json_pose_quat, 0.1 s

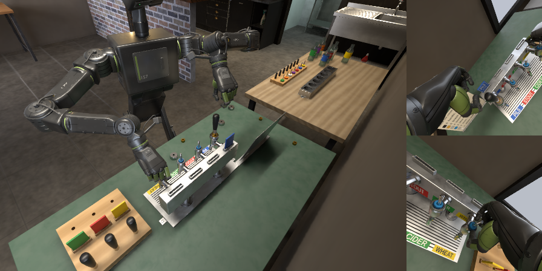R 550 -178 957, 3 3 -100, 97 25 4, 15, tips 17 26 106, 17 68 108, 6 43 73, -10 41 64, -21 39 57. L 484 121 1137, 0 0 -100, -99 13 0, 15, tips 17 -26 106, 18 -68 108, 7 -43 74, -10 -41 66, -21 -39 59. Base. Camera 1001 -297 1590, -60 40 -69, 53 85 3
{"right": {"position": [0.550, -0.178, 0.957], "rotation": [0.004, 0.612, 0.790, 0.021], "gripper": 0.015, "thumb": [0.017, 0.026, 0.106], "index": [0.017, 0.068, 0.108], "middle": [0.006, 0.043, 0.073], "ring": [-0.010, 0.041, 0.064], "little": [-0.021, 0.039, 0.057]}, "left": {"position": [0.484, 0.121, 1.137], "rotation": [0.001, 0.661, -0.750, 0.001], "gripper": 0.015, "thumb": [0.017, -0.026, 0.106], "index": [0.018, -0.068, 0.108], "middle": [0.007, -0.043, 0.074], "ring": [-0.010, -0.041, 0.066], "little": [-0.021, -0.039, 0.059]}, "base": [0.000, 0.000, 0.000]}

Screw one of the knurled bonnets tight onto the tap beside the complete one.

{"right": {"position": [0.550, -0.179, 0.972], "thumb": [0.017, 0.025, 0.107], "middle": [0.006, 0.044, 0.073], "ring": [-0.010, 0.041, 0.065], "little": [-0.022, 0.039, 0.059]}, "left": {"thumb": [0.017, -0.025, 0.107], "ring": [-0.010, -0.041, 0.065], "little": [-0.021, -0.039, 0.060]}}
